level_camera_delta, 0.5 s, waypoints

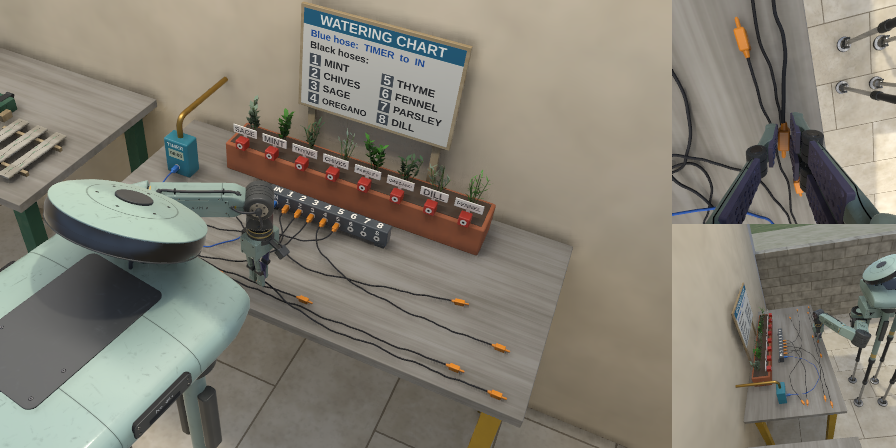R -110 1246 1160, 0 100 0, -62 0 -79, 13. Base. Camera 1320, 4 67 74, 100 -6 0

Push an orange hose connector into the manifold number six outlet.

R599492581500567500487 B500500500
